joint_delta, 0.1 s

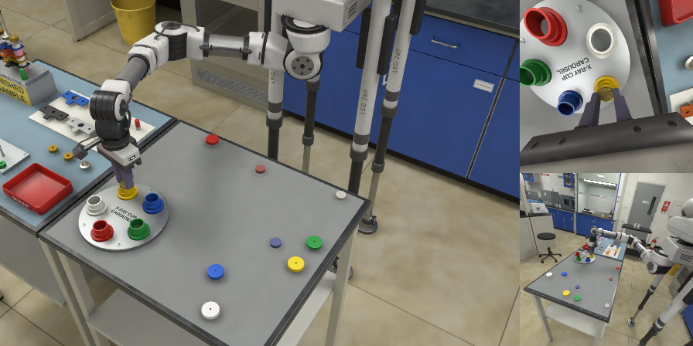R joints 65 96 -84 87 -85 95 -147, 768 -203 56, 1 0 -100, -18 -98 0, 24. Torso joints 521. Base. Camera 1393 579 972, -62 -39 -69, -53 85 0

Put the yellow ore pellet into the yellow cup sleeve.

R500499499500500499500515 B500500500
